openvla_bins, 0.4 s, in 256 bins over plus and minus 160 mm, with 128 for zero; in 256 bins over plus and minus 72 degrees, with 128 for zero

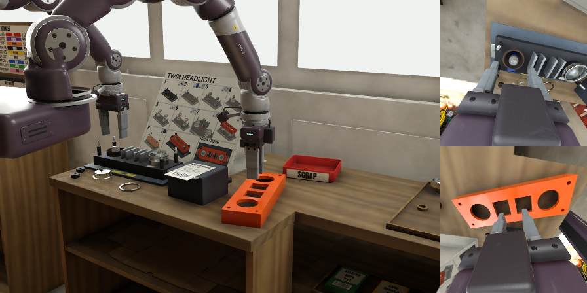R 87 62 1200, 2 96 27, -32 26 -91, 36. L -328 -44 1499, 2 96 27, 84 13 -52, 65. Base. Camera 470, -1 -96 -27

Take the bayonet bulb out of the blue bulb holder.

128 128 128 128 128 128 99 128 131 129 128 128 128 97 128 128 128
